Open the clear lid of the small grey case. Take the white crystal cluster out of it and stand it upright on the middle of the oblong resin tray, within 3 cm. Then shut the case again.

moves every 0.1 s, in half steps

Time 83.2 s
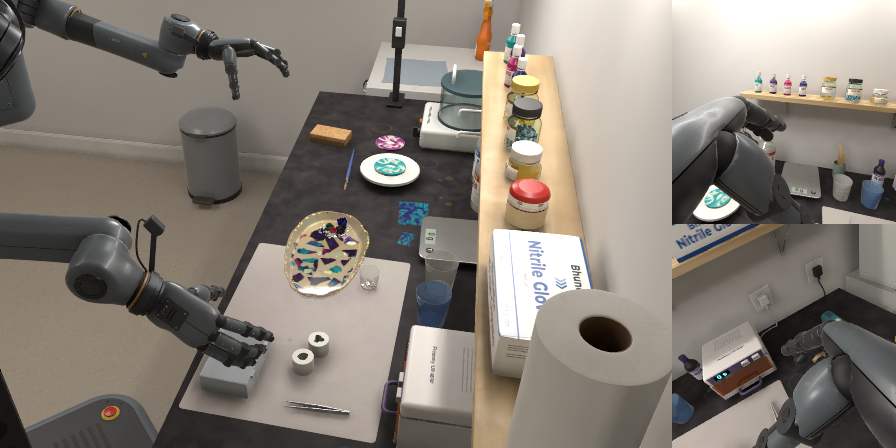C536 R465682446554561558563516424096t517487622i529606624m506607625r482607621e336639456 L461656604550563440413539468096t517513622i529394624m506393625r482393621e329624631

hold
Rm500498500
Rm500481499r501490501
Rm500456486r504458495
Ri500499500m500444464r505436468
Rm500457457r504447448
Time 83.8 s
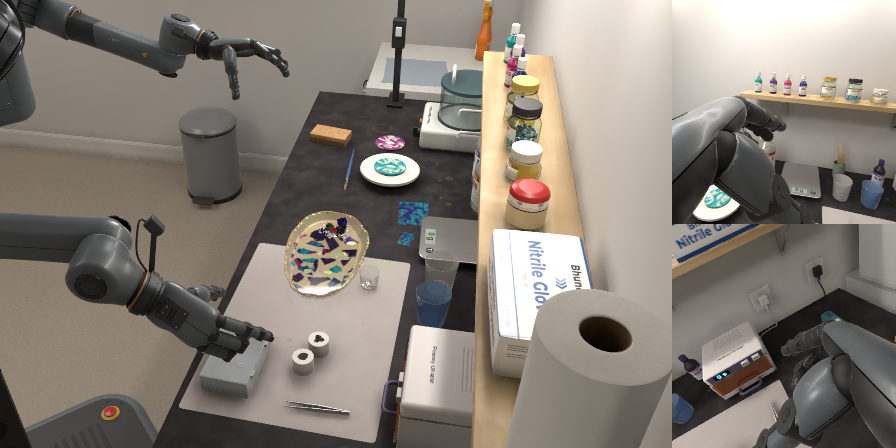C536 R465682446554561558563516424076t517487622i529605624m506555602r487552605e336639456 L461656604550563440413539468096t517513622i529394624m506393625r482393621e329624631

Rm500480468r501475453
Rr500496475
Rm500498493r500500492
Rm500500495r500500497
R500504500m500500496 L500504500
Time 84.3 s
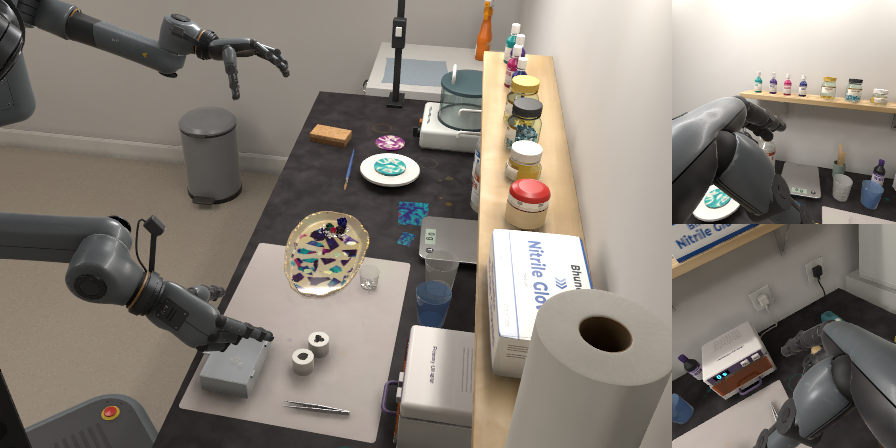C536 R465682446554561558563516424071t517487622i529605624m506544577r487540568e336639456 L461656604550563440413539468096t517513622i529394624m506393625r482393621e329624631

R500518500e500518500 L500518500e500518500
R500534500e500536500 L500534500e500534500
R500546500e500544500 L500546500e500546498
R500550500e500544502 L500550500e499548496
R500548500e500544502 L500550500e499546496
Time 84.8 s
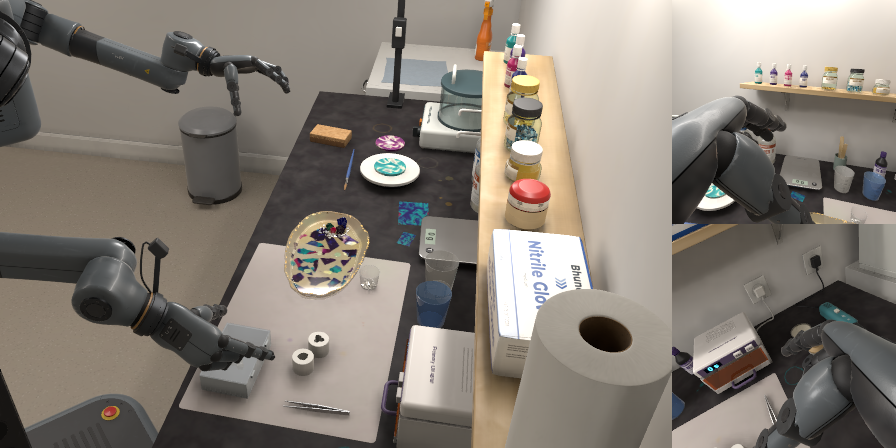C536 R465694446554561558563516424071t517487622i529605624m506544575r487540567e336647456 L461667604550563440413539468096t517513622i529394623m506393625r482393621e329634631

R500542500e500542500 L500542500e500542500
R500540500e500540498 L500540500e500540500
R500536500e500540498 L498536500e499538502
R500522500e498534499 L500524500e499526506
Le499510506
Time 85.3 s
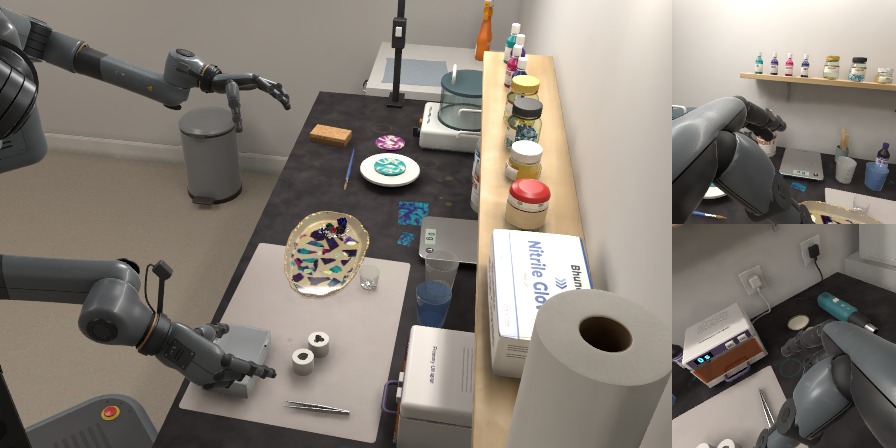C536 R465702446554561558563516424071t517487622i529605624m506544575r487540567e336658456 L461676604550563440413538468096t517513622i529394623m506393625r482393621e329644631

hold
hold
hold
L500500500
R501502506498496499500t500501500
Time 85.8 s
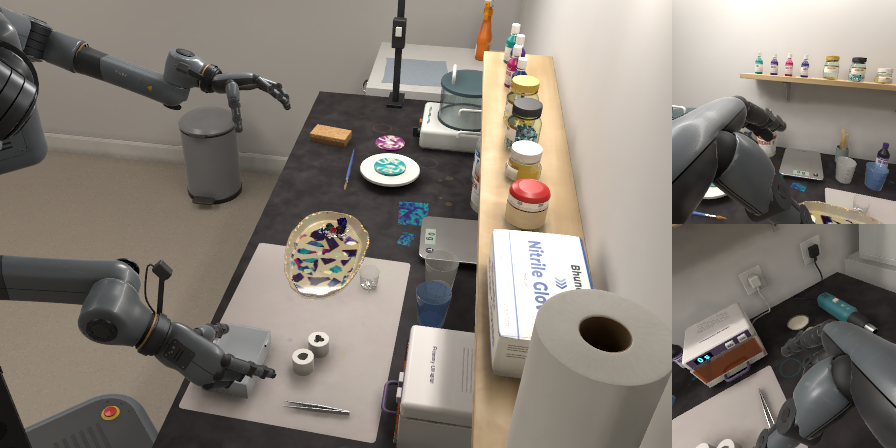C536 R465702446554561558563516424071t517487622i529605624m506544575r487540567e336659456 L461676604550563440413539468096t517513622i529394623m506393625r482393621e329644632

R505504521492488494500e500488475
R510508541487476489500t500504501i500497501e502484458
R513512561481466482500e509486453
R511514571478458477500i500495501e515488453
R506516575475456475500t500506502i499492502m500500499r500500499e518490455
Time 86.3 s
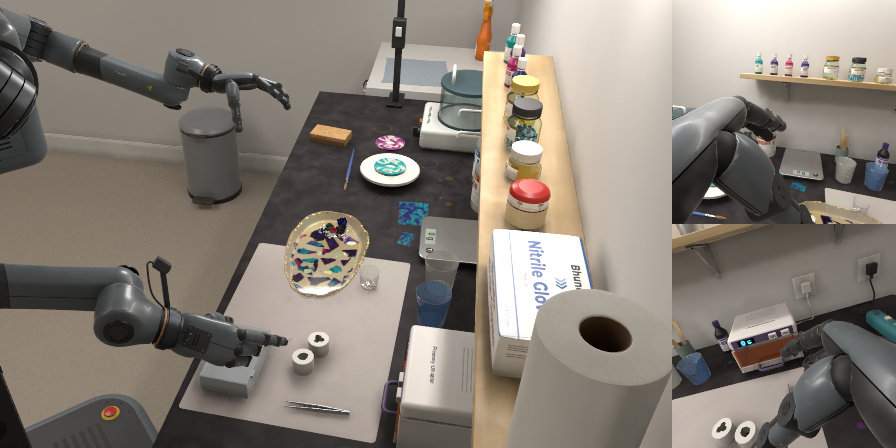C536 R468705461546564562584493446065t517491623i529601625m506544575r487540567e338656446 L461676604550563440413539468096t517513622i529394623m506393625r482393621e329644631

R499520574474460476500t500504501i500495501m500499500r500499500e519492458
R490522568473462474500t500504500i500497500m500500501r500499500e517492467
R482522564475464473500i500497499m500500501r500500501
R477526557475468473500t500503499r500501500
R471528550475470473500t500505500i500496500
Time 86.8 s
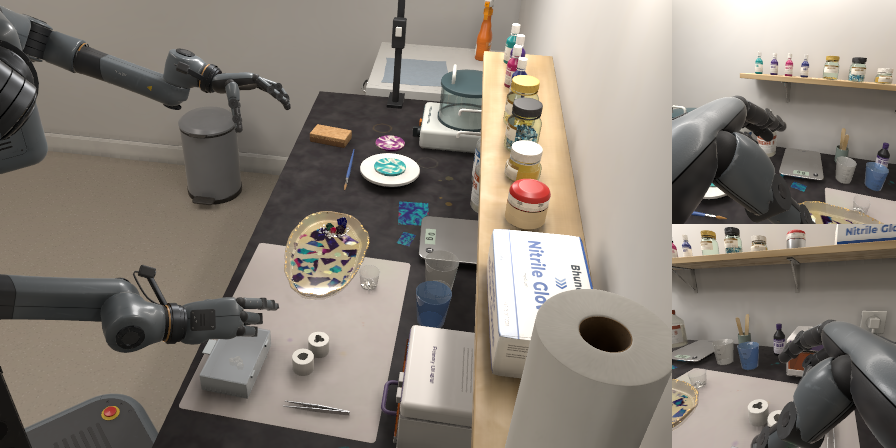C536 R463712479541568560590461482055t517497623i528594625m506544575r487540567e342654439 L461676604550563440413539468096t517513622i529394623m506393625r482393621e329644631

R467528541475474473500t500503500
R461530534473476474500t500510501i499490501m500500498r500500499
R457532527473480474500t500505500i500496500m500500499r500499500
R453532519474482476500t500505500i500496500e487500513
R451532510474484476500t500503500i500498500m500500501e483496514
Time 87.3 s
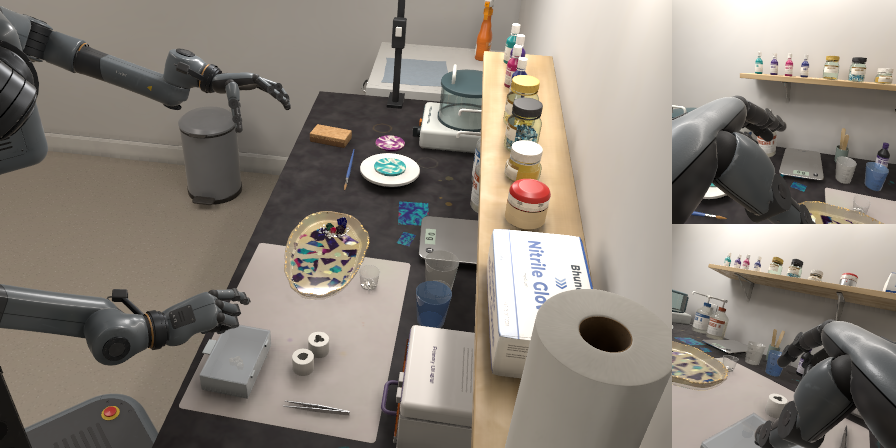C536 R453720486547572552580441510044t517505624i527587625m506544574r487540567e340654440 L461676604550563440413539468096t517513622i529394623m506393625r482393621e329644632

R447532502472484476500t500506500i500494500m500500499r500500499e481494515
R445530495472488476500t499500500i500500499m500500501r500501500e479490515
R448530488472490478500t500503500i500497500e479490515
R455524484475492481500t500502500i500497500m500500501e482490512
R468516487483494488500
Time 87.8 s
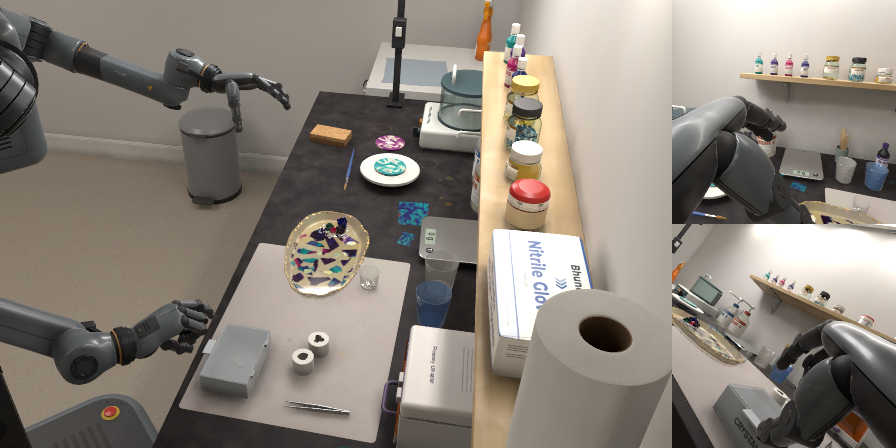C536 R439727484558572538563431535038t517509624i527583625m506544575r487541567e334651444 L461676604550563440413539468096t517513622i529394623m506393625r482393621e329644631

R486508491493498496500t500503500
Rt500501500i500497500
R500500500500500500500t500507500i499492499m500500498r500500498
R500500500t500501500i500500499m500500499r500499500
Ri500502500m500500501
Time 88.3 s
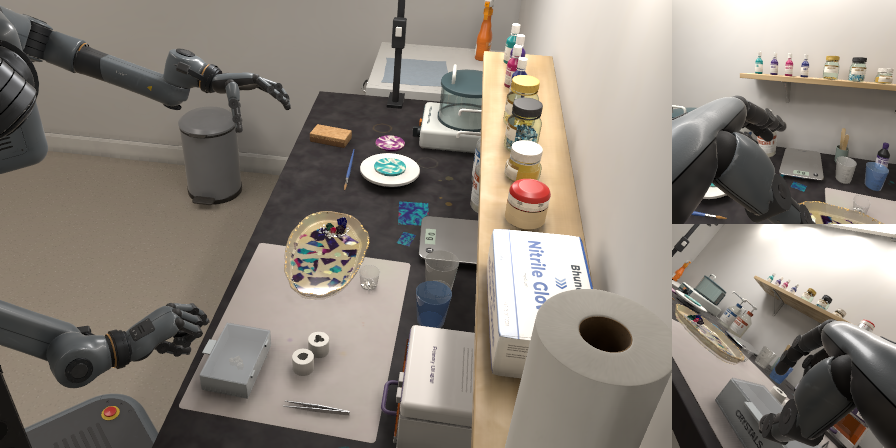C536 R437728483559572537561430538029t517514624i526575624m506544574r487541566e334651445 L461676604550563440413538468096t517513622i529394623m506393625r482393621e329644631

R501506504500498498500m500500501r500500501
R503516512498494492500
R505528521495490487500e529524493
R509538529494488483500e542532488
R515538527494488483500e550532486
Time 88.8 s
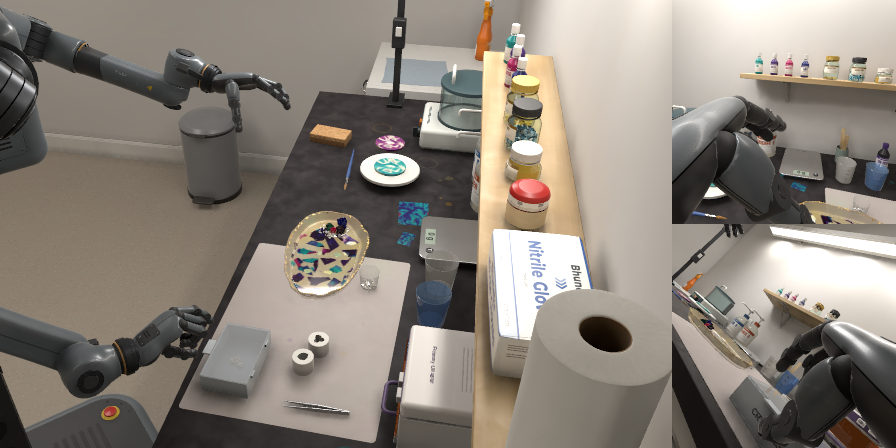C536 R439735488564566539550426545033t517512624i527580625m506544575r487540567e340656444 L461676604550563440413539468096t517513622i529394623m506393625r482393621e329644632

R523526519495490489500e548526484
R527514510497494495500e537516485
R524506505e524512490
R516500500500500500500
R508490498
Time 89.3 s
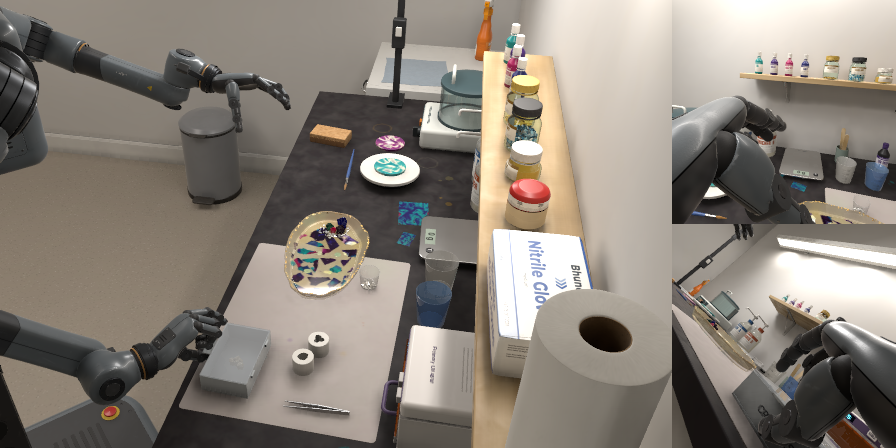C536 R444738490565564540545425548033t517512624i527580625m506544575r487540567e348660441 L461676604550563440413538468096t517513622i529394623m506393625r482393621e329644632

R502476500
R502464500498500500500
R506452501496500501500
R516440498494500501500
R528432497490500502500
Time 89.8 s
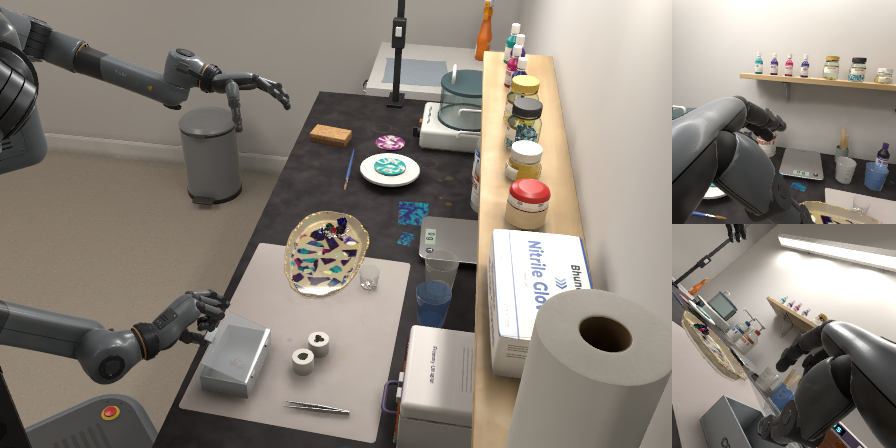C536 R446727490565566538545426550033t517512624i527580625m506544575r487540567e344655438 L461676604550563440413539468096t517513622i529394623m506393625r482393621e329644632

R542432494488500503500
R553438491486500503500
R565452488486500503500
R569466489486500503500
R568480490486500503500
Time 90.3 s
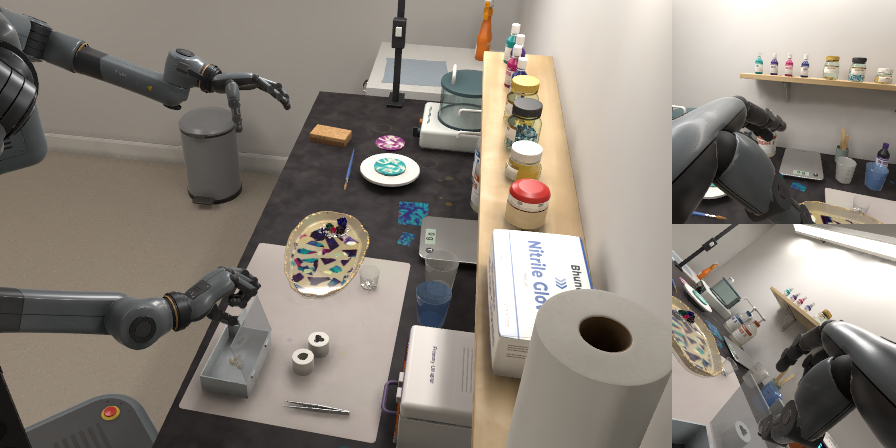C536 R464712487562573529548436560033t517512624i527580625m506544575r487540567e349653431 L461676604550563440413539468096t517513622i529394623m506393625r482393621e329644632

R557492490486500503500
R539498493490500502500
R517500496494502501500
R498500500496502501500
R479500507494500501500
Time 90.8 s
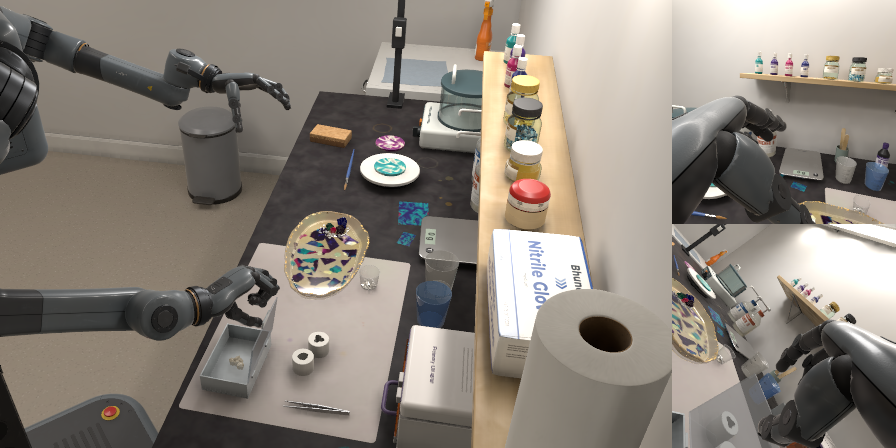C536 R470712486561576523549442564033t517512624i527580625m506544575r487540567e355655428 L461676604550563440413539468096t517513622i529394623m506393625r482393621e329644632

R460502512486500503500
R449508512481500505500t500502500i500499500
R452518507475500508500
R463528501469500509500
R472532494467500510500t500506500i500495500m500500499r500500499
